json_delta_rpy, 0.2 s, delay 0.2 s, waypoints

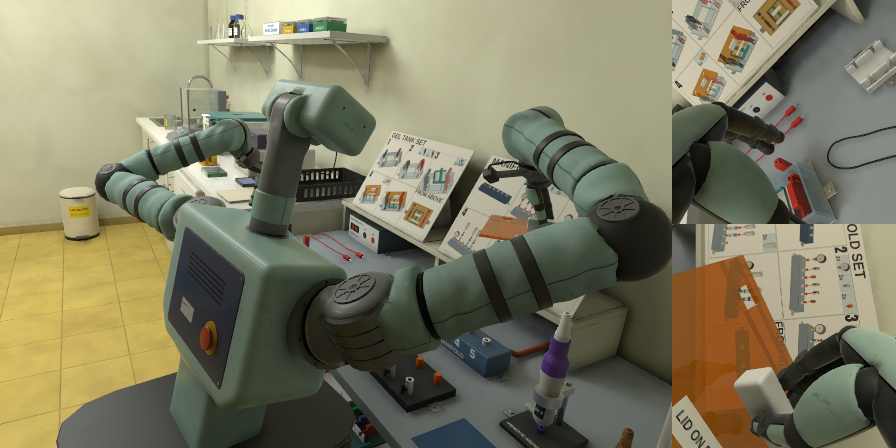R 549 -190 342, 18 -29 -94, 85 53 0, 13, tips 14 27 105, 17 53 106, 3 52 105. L 326 456 246, 0 0 -100, -100 0 0, 81, tips 13 10 103, 18 -89 104, 3 -90 105. Base. Camera -258 -630 596, 57 76 -32, 81 -58 5

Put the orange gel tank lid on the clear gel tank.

{"right": {"position": {"x": -37.2, "y": 40.7, "z": 8.6}, "rotation": {"roll": 0.1, "pitch": 0.1, "yaw": -14.9}, "grip": 0.01, "thumb": {"thumb_x": -0.6, "thumb_y": 13.2, "thumb_z": -4.3}, "index": {"index_x": 0.4, "index_y": -5.2, "index_z": -1.0}, "middle": {"middle_x": 0.8, "middle_y": -6.8, "middle_z": -2.3}}, "left": {"position": {"x": 0.0, "y": -0.3, "z": 0.2}, "rotation": {"roll": 0.0, "pitch": 0.1, "yaw": 0.0}}, "base": {"forward": 0.0, "left": -0.7, "turn_left": 0.0}}
